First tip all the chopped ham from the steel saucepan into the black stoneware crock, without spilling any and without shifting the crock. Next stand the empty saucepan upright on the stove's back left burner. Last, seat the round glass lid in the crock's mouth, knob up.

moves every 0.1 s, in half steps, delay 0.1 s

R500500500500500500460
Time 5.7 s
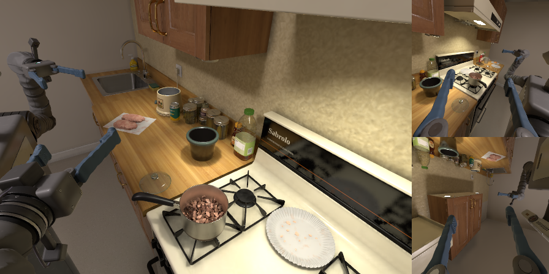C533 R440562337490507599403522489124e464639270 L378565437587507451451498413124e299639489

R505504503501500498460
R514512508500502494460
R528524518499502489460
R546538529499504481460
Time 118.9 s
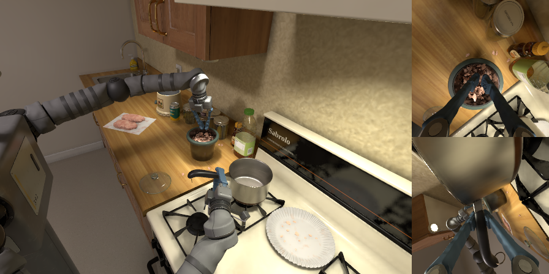C533 R514639403503506600470595495011e458653276 L501641483514598512597489477006e409587468

L504522516495474495500
L502524509
L501526504
L500526500
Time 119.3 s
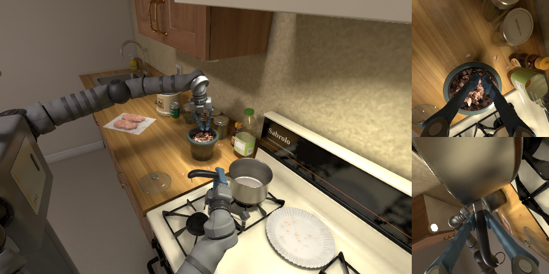C533 R514639403503506600470595495011e458653276 L501644486515598512599486491006e409589468

L498528499
L498528499
L498526499
L497522495
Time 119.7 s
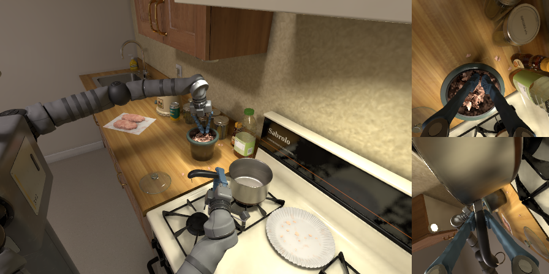C533 R514639403503506600470595495011e458653276 L501648486515598512599486491006e409591470

L495514488
L491496485
L492474483500500500520
L490450491498496501500
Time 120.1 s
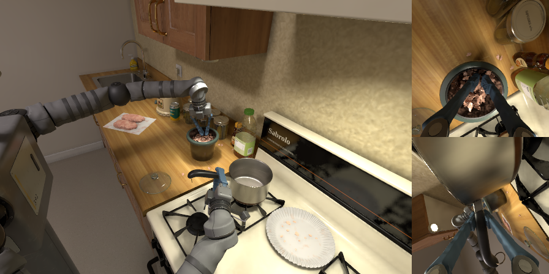C533 R514639403503506600470595495011e458653276 L500650484515598512599486491006e408592471

L485436502492492500500
L472436528482478499500
L457444555469466498500
L443458576458454495500
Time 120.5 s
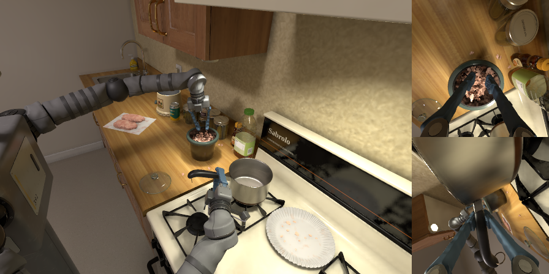C533 R514639403503506600470595495011e458653276 L497640487515599506599485502026e405587473

L436474587452448496500
L438498585452448496500
L450524574457452497500
L471560546469466498500
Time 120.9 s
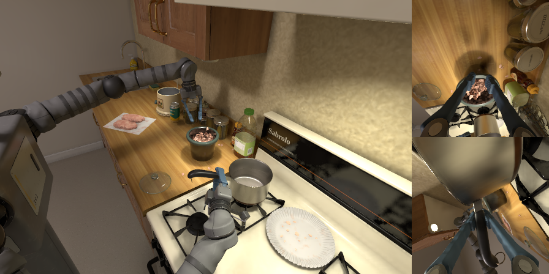C533 R514639403503506600470595495011e458653276 L487638500518597485594487532026e398589480

L493588519482478497500
L511610497
L521616485496496499500
L526612480
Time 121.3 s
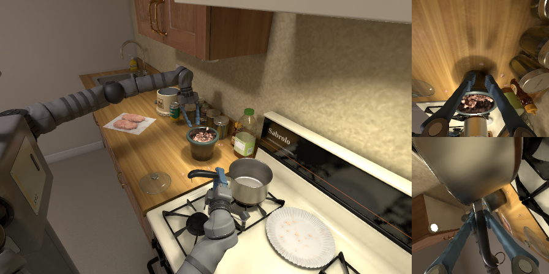C533 R514639403503506600470595495011e458653276 L487651502521596480590489541026e397595483

L527602476
L527590476
L525576476
L522560481
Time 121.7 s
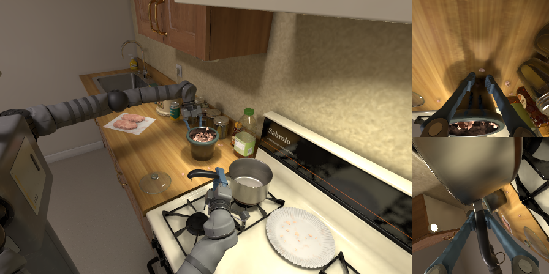C533 R514639403503506600470595495011e458653276 L491667498520596479590490542026e400604480

L516548486
L511536490
L506528493
L503518497
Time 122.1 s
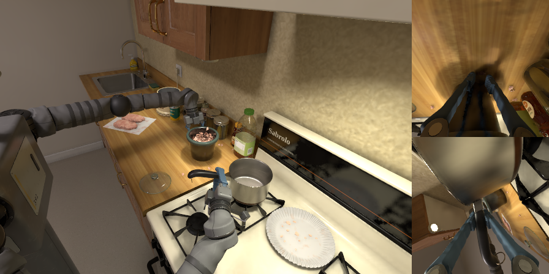C533 R514639403503506600470595495011e458653276 L494674496521596479590490542026e404609476

L502510499
hold
hold
hold
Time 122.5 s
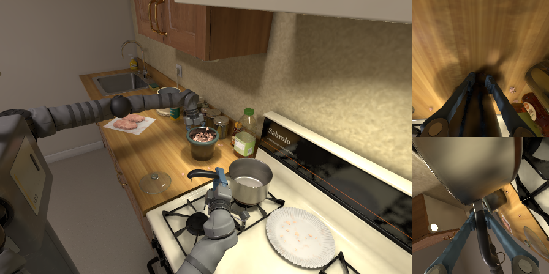C533 R514639403503506600470595495011e458653276 L494675496521596479590490542026e404609475

L502506499500500500482
hold
hold
hold
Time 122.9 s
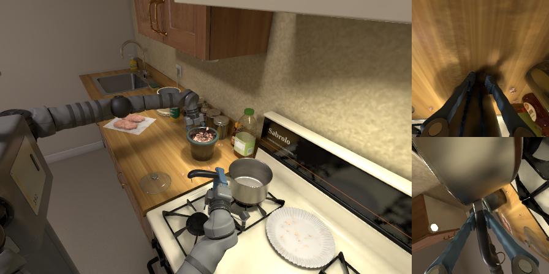C533 R514639403503506600470595495011e458653276 L494675496520596479590490542026e405609475

hold
hold
L498502499
L494502500502500501500
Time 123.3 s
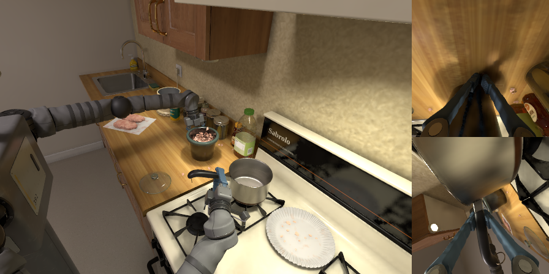C533 R514639403503506600470595495011e458653276 L494676495520596479590490542006e405610475

L487502501503500503500
L474502504506500508500
L464502505509498513500e474504526
L455502507512498516500
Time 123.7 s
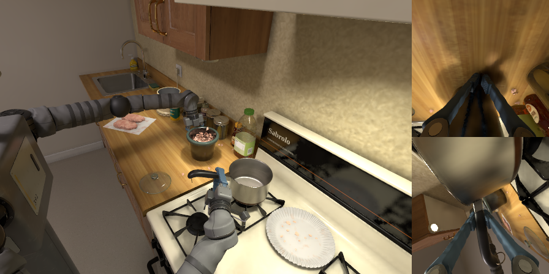C533 R514639403503506600470595495011e458653276 L492676496518596481591491541006e403610477

L451502506514498518500
L449502505514500518500
L449502505514500518500
L455498505510500515500
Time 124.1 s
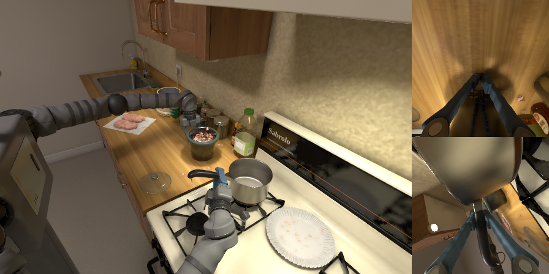C533 R514639403503506600470595495011e458653276 L485676496510599489591496542006e398610481

L464494503509500513500
L477484500
L488474499
L496466501
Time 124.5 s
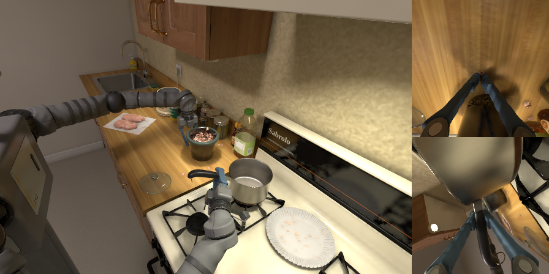C533 R514639403503506600470595495011e458653276 L479675497504600493591499542005e395608484

L498462499
L500468500
L500478500
L500488500
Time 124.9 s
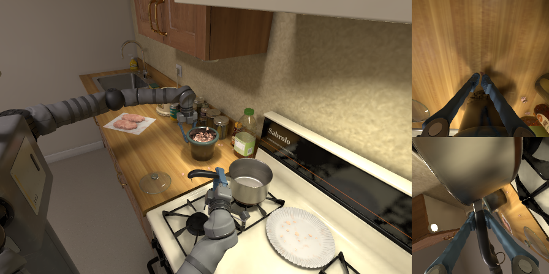C533 R514639403503506600470595495011e458653276 L479670497503600494591500542005e395605485

hold
hold
L500498500
hold
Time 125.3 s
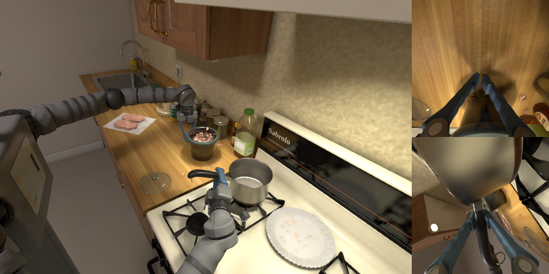C533 R514639403503506600470595495011e458653276 L479669497503600494591500542005e395604485

hold
L500486500
L500470500
L498444501
L498422501
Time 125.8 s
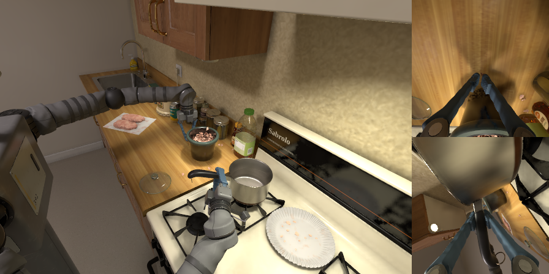C533 R514639403503506600470595495011e458653276 L479667497503600494591500542005e395603484

L498406501
L498398501
L501398498
L506402493502504501500
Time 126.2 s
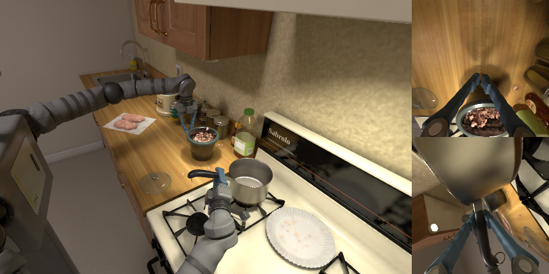C533 R514639403503506600470595495011e458653276 L479654497503600494591500542005e395596484

L518420478507512498500
L533440461511522497500
L548464442514532493500
L559482433516536494500
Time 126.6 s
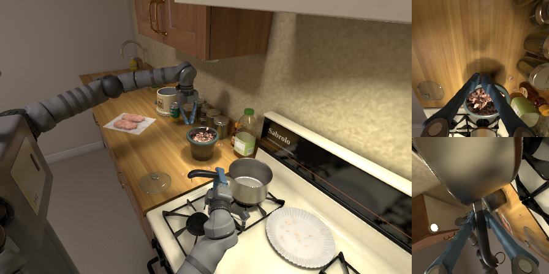C533 R514639403503506600470595495011e458653276 L481640495504600496593498537005e397588481

L562500428517538492500
L562512429517536492500
L551526439514530493500
L539536452509520496500
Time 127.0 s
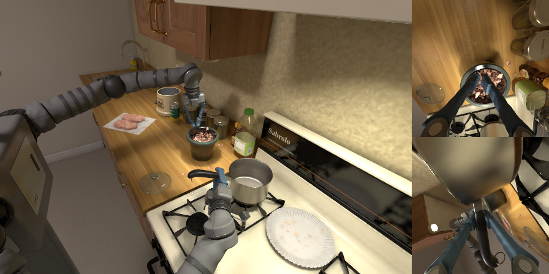C533 R514639403503506600470595495011e458653276 L491639483508600505598491515005e404587474

L528546466
L521550476501504498515
L515550481501502498500
L514544485
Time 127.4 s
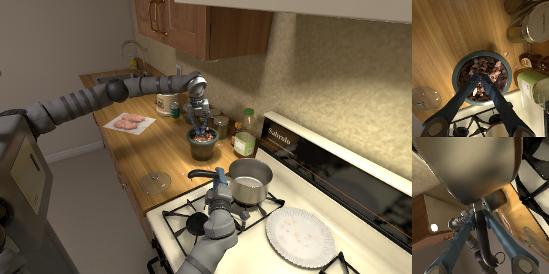C533 R514639403503506600470595495011e458653276 L496645478509599507599490509005e407590472

L515536481
L518522478
L518506478
L515488481
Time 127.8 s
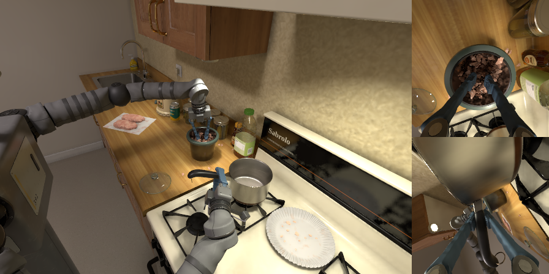C533 R514639403503506600470595495011e458653276 L498651475510599507599489508020e408593470

L509466488
L503448497
L499442502
L497444505
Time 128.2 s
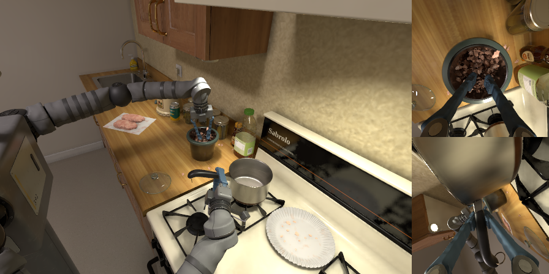C533 R514639403503506600470595495011e458653276 L500648472510599507599489508020e410591467

L495458505
L497472505
L497484503
hold
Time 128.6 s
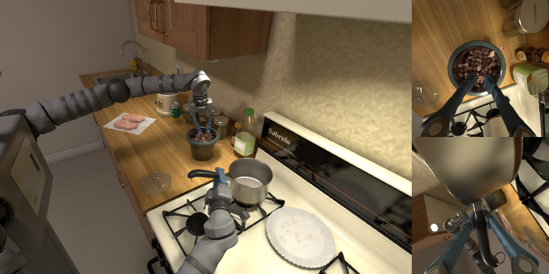C533 R514639403503506600470595495011e458653276 L500640473510599507599489508020e410587466

hold
hold
hold
L500500506502508501500
L503502513504516501500
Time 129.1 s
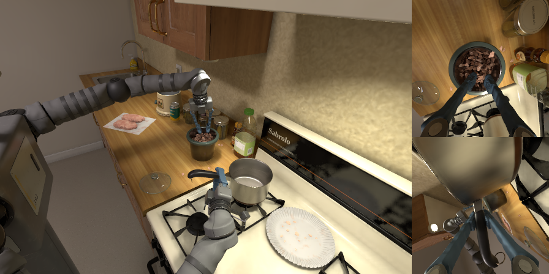C533 R514639403503506600470595495011e458653276 L500639473510599507599489508020e410586466

L506504524508528502500
L508504531510538503500
L509504537512544503500
L510506540514548504500
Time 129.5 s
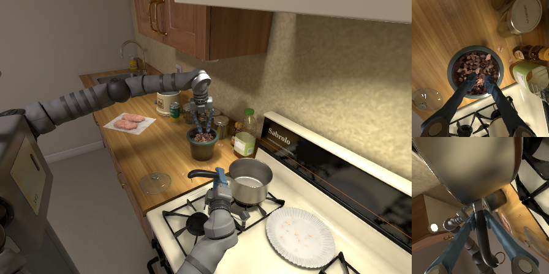C533 R514639403503506600470595495011e458653276 L500640477510599509599490495020e411586465

L510506540514548504500
L511508538514546504500
L508512531512538503500
L507520522508528502500
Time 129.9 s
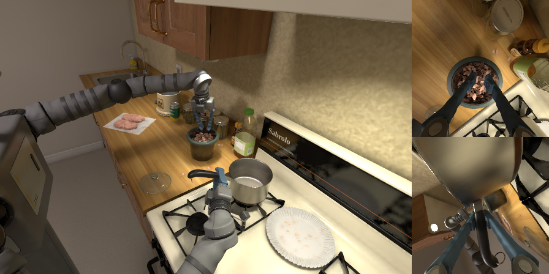C533 R514639403503506600470595495011e458653276 L502641483511599513595493470020e412586463

L505524514
L502524509
L501520504
L499514502502500501492
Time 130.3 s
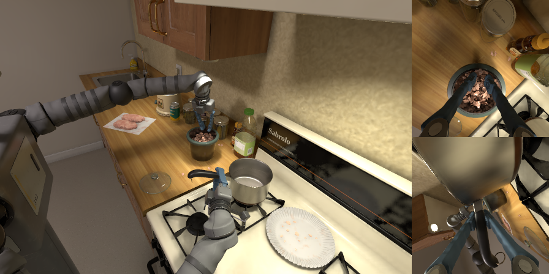C533 R514639403503506600470595495011e458653276 L503644486512598515591496458020e413588462

L501508502
L501504502500500500486
L501502502
L501502504
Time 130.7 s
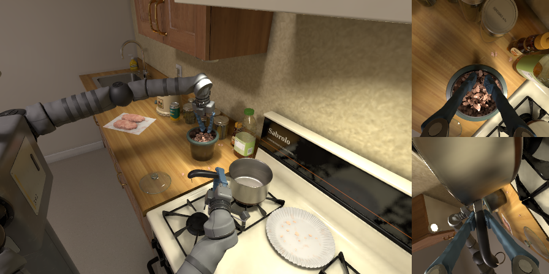C533 R514639403503506600470595495011e458653276 L503646486511598515591496458011e413589462

hold
hold
hold
hold
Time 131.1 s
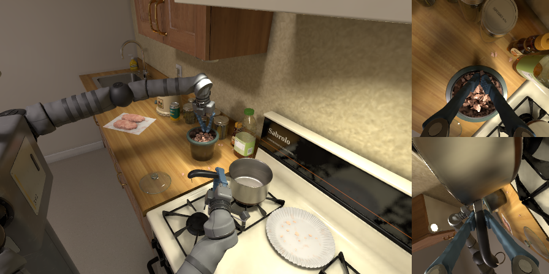C533 R514639403503506600470595495011e458653276 L503646486511598515591496458003e414589462

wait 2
L500494500
L500488500
L500480500501496498500
L499478502501488496500
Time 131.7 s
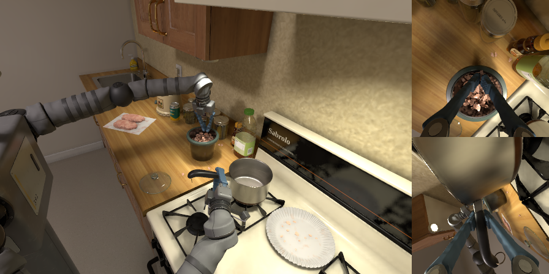C533 R514639403503506600470595495011e458653276 L503645486512598515591496458003e414589462

L499482510500476494500
L502490517498466491500
L501500519498466491500
L502506515498470491500
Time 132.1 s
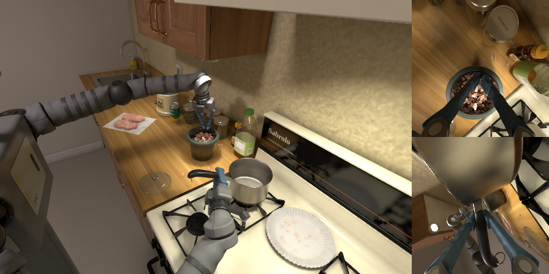C533 R514639403503506600470595495011e458653276 L503643488513598516595492470003e413588462

L500510508
L499512502499490496500
L497510497
L495508495
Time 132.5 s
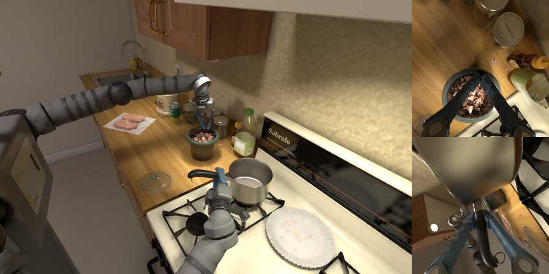C533 R514639403503506600470595495010e458653276 L503644489514597517597489480003e412589464

L496506493
L496506491
L496508491
L496510493
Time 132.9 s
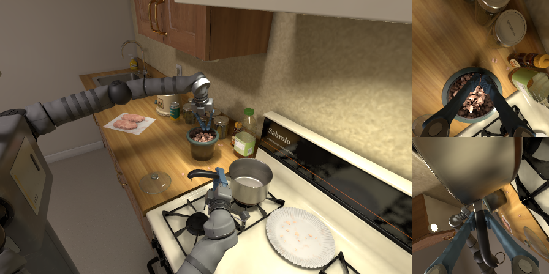C533 R514639403503506600470595495010e458653276 L503645488515597517597489480003e411589466

L496514493
L497516495
L497518495
L499524498
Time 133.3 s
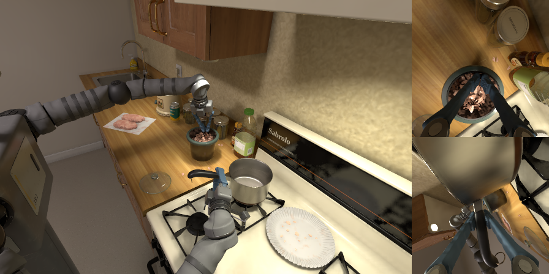C533 R514639403503506600470595495010e458653276 L502646487515597517597488480002e410590468

L499526498
L499524498
L495524495
L493522488500500500517
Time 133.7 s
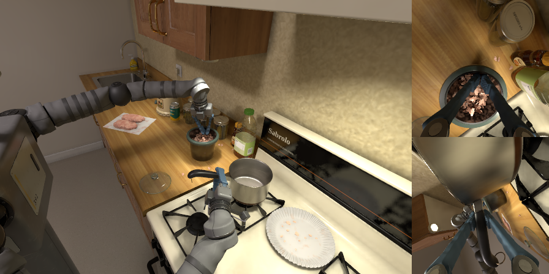C533 R514639403503506600470595495010e458653276 L502651487515597517597489480003e409592469

L489516479e489516518
L487510472
L485498469
L485482471
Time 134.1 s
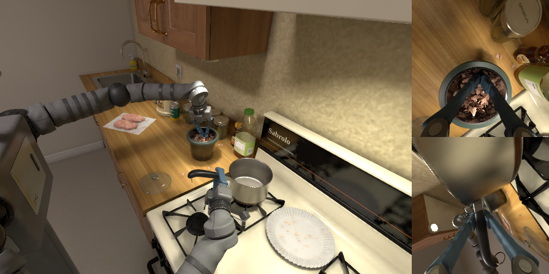C533 R514639403503506600470595495010e458653276 L501653483515597517597489480006e408593471

L486462476
L489446479
L490440483
L493440486
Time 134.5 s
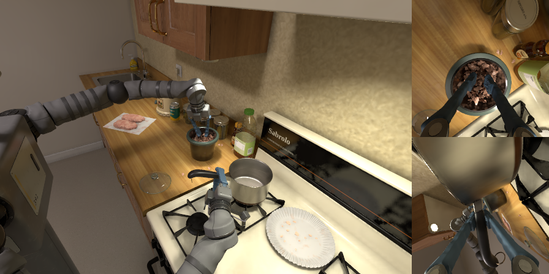C533 R514639403503506600470595495010e458653276 L498647480515597517597489480020e406591473

L494454490
L498466493
L499482498
hold
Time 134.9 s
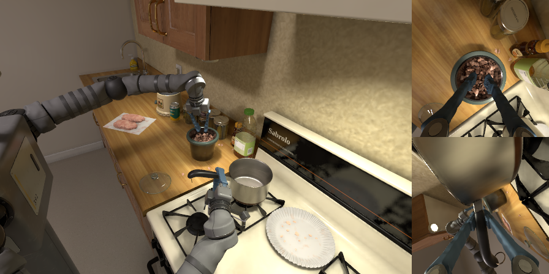C533 R514639403503506600470595495010e458653276 L498640478515597517597489480020e405586473

hold
hold
hold
L496498507503506497503
L490496516506512491500
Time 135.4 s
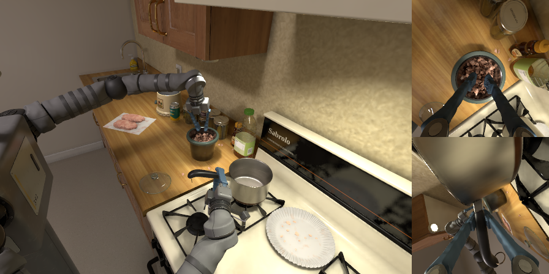C533 R514639403503506600470595495010e458653276 L498639478515597517597489480020e405586472

L482492530513524483500
L472488542517536475500
L466484549523546469500
L463484554524550465500
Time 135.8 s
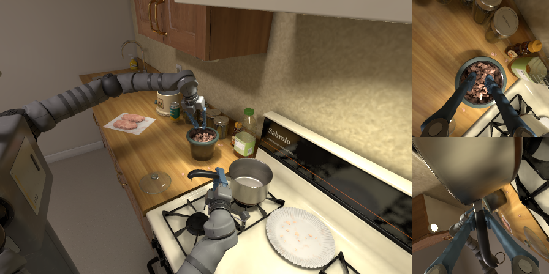C533 R514639403503506600470595495010e458653276 L495638483526594521592482466023e398587480

L465488555526552463500
L469494556526554463500
L477506556526554463500
L483516556526554463500
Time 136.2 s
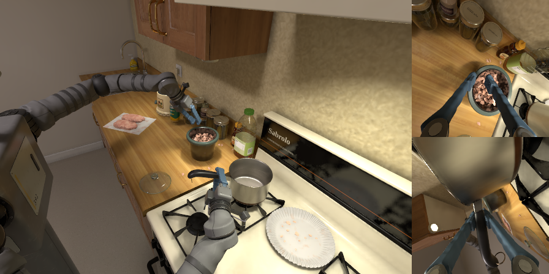C533 R514639403503506600470595495010e458653276 L490636492550583523574472439023e379592495

L490524555527554462500
L492528554527554462500
L493530552527554462500
L493532552527554462500
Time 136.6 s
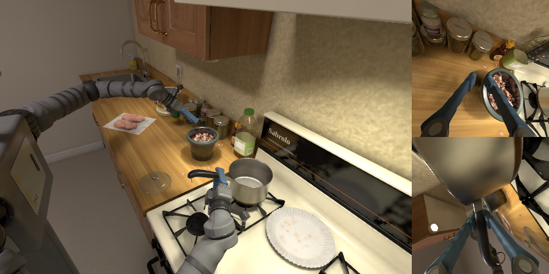C533 R514639403503506600470595495010e458653276 L488640500571568516547471416023e362602502

L496534547527556462500
L503536542525554461500
L517540529524550463500
L530542518524544465500
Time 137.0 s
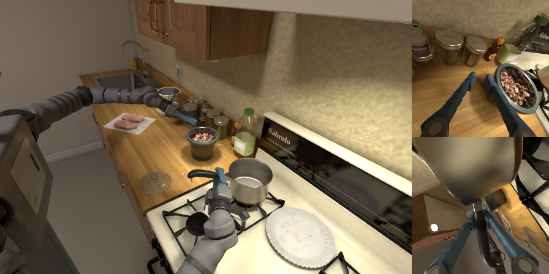C533 R514639403503506600470595495010e458653276 L488647507587550498510478403023e349612504

L542546507523540469500
L550552497521540468500e548612465
L556558492521540468500e567630449
L560562485518536472500e582622441
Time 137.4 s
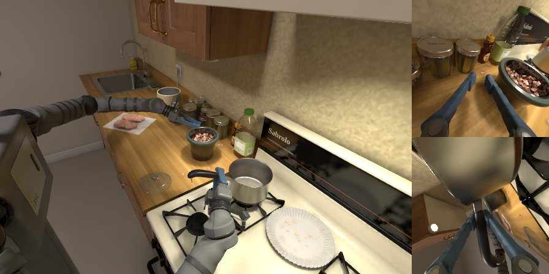C533 R514639403503506600470595495010e458653276 L496655508591537482485490402023e355627500

L563560479515530475500
L567554474511520482500
L568548470
L568540468
